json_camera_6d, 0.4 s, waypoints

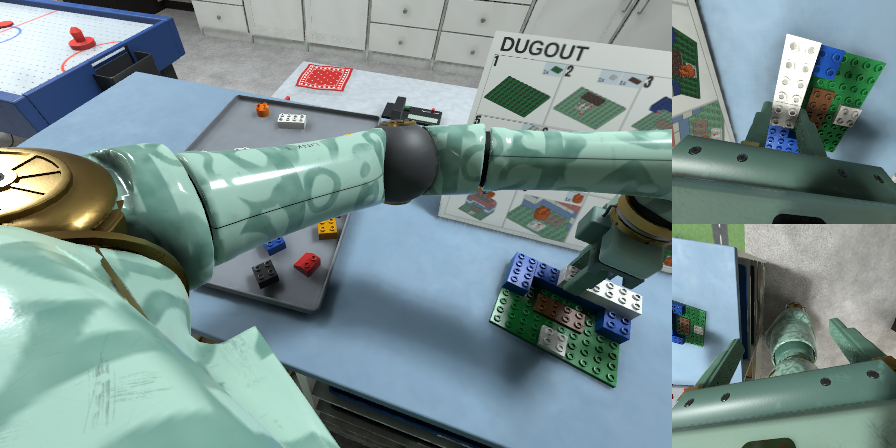R 360 244 -6, 0 63 78, 2 78 -63, 110. L 351 76 451, 0 62 78, -55 65 -52, 30. Base. Head 50 51. Camera 445, 0 -63 -78
{"right": {"position": [0.360, 0.244, -0.006], "rotation": [1.000, -0.017, 0.015, 0.023, 0.779, -0.627], "gripper": 0.110}, "left": {"position": [0.351, 0.076, 0.451], "rotation": [0.833, 0.430, -0.347, -0.553, 0.653, -0.518], "gripper": 0.030}, "base": [0.000, 0.000, 0.000], "head": [0.866, 0.893]}

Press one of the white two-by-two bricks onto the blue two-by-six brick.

{"right": {"position": [0.361, 0.243, -0.005], "rotation": [1.000, -0.017, 0.016, 0.023, 0.778, -0.627], "gripper": 0.110}, "left": {"position": [0.351, 0.075, 0.451], "rotation": [0.833, 0.430, -0.347, -0.553, 0.652, -0.518], "gripper": 0.045}, "base": [0.000, 0.000, 0.000], "head": [0.865, 0.893]}
